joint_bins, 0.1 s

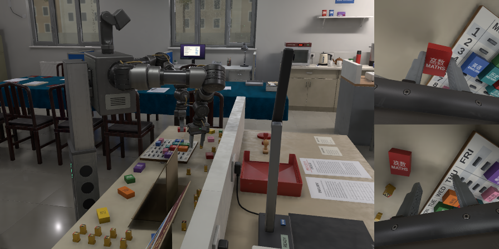R joints 93 32 -120 113 -52 -5 74, 449 -184 80, -2 19 -98, -100 -5 1, 54. L joints 92 14 -116 98 -64 -1 -27, 495 120 80, -1 0 -100, -35 -94 0, 37. Torso joints 784. Base. Camera -298 -1717 678, 40 88 -28, 91 -41 0

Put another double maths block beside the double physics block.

128 122 128 116 120 131 145 126 127 116 129 120 128 129 121 65 128 128 128 128
